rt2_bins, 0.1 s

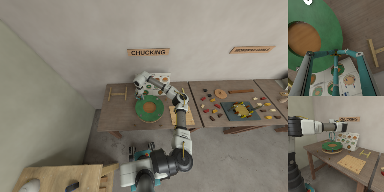R 610 -68 113, 0 0 -100, 90 44 0, 10, tips 0 -11 198, 8 6 198, -11 6 198. Base. Head -10 58. Camera 91 -18 1007, 52 -9 -85, -17 -98 0

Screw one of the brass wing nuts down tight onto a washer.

0 128 128 128 128 128 128 255 128 128 128 128 128 128 128 128 128 128 128 128 128 128
